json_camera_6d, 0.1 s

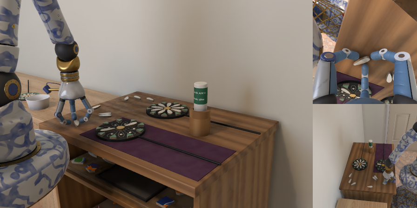R -281 63 1077, 3 95 30, 66 -24 71, 31, tips 0 -24 132, 21 12 133, -20 12 133. Base. Camera 391, -3 -95 -31
{"arm": {"position": [-0.281, 0.063, 1.077], "rotation": [-0.751, -0.179, 0.636, 0.660, -0.243, 0.711], "gripper": 0.031, "thumb": [0.000, -0.024, 0.132], "index": [0.021, 0.012, 0.133], "middle": [-0.020, 0.012, 0.133]}, "base": [0.000, 0.000, 0.000]}

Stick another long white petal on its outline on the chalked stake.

{"arm": {"position": [-0.281, 0.062, 1.077], "rotation": [-0.751, -0.179, 0.635, 0.660, -0.242, 0.712], "gripper": 0.031, "thumb": [0.000, -0.024, 0.132], "index": [0.021, 0.012, 0.133], "middle": [-0.020, 0.012, 0.133]}, "base": [0.000, 0.000, 0.000]}
